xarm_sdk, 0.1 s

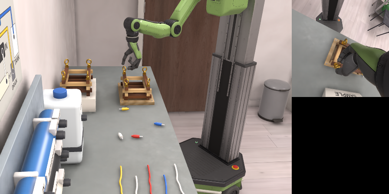R 592 -149 139, 44 -36 -83, -59 58 -56, 24, tips 15 28 124, 23 66 125, 6 66 125, -10 40 66. Base. Camera 1579 1264 784, -56 -70 -43, -79 61 5
arm.set_servo_cartesian([592.1, -149.5, 139.4, -145.7, 2.7, -133.0])
arm.set_gripper_position(210)
arm.move_thumb(14.7, 27.6, 124.4)
arm.move_index(23.2, 66.3, 125.1)
arm.move_middle(6.4, 66.2, 125.1)
arm.move_ring(-10.0, 40.4, 65.6)
base.move(0.0, 0.0, 0.0)

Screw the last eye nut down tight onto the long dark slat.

arm.set_servo_cartesian([592.7, -154.9, 136.6, -144.3, 2.7, -110.4])
arm.set_gripper_position(213)
arm.move_thumb(14.6, 27.6, 124.4)
arm.move_middle(6.4, 66.3, 125.0)
arm.move_ring(-10.0, 40.7, 64.8)
